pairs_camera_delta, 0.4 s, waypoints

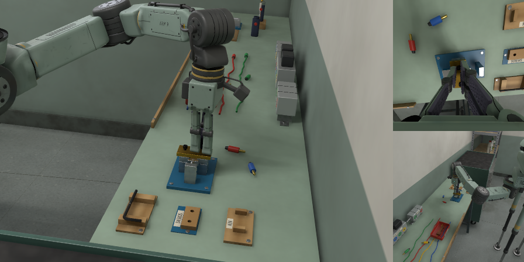R 13 26 1016, -6 89 44, -27 41 -87, 8. Base. Camera 543, 6 -90 -44

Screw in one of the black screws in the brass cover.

position x=+0 y=+0 z=-1 rotation rx=-0.5 ry=-0.5 rz=-0.1 grip=+7 | base forward=+0 left=+0 turn_left=+0.0
